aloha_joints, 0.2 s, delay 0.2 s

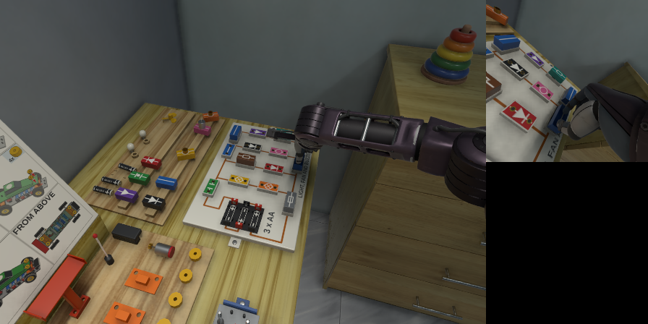R joints 90 60 -106 63 59 -67 85, 547 -526 54, 2 0 -100, 33 -94 1, 4, tips 13 28 102, 13 53 104, 5 37 62, -8 34 56, -18 33 50. Torso joints 568. Base. Camera 350 8 568, 41 -59 -70, -81 -58 2
[1.572, 1.053, -1.856, 1.099, 1.027, -1.171, 1.487, 0.06, 0.013, 0.028, 0.102, 0.013, 0.053, 0.104, 0.005, 0.037, 0.062, -0.008, 0.034, 0.056, -0.018, 0.033, 0.050, 0.568, 0.000, 0.000, 0.000]

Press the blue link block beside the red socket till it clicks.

[1.539, 1.035, -1.866, 1.070, 1.043, -1.147, 1.487, 0.29, 0.012, 0.013, 0.106, 0.012, 0.063, 0.107, 0.005, 0.036, 0.062, -0.008, 0.034, 0.055, -0.018, 0.033, 0.050, 0.566, 0.000, 0.000, 0.000]
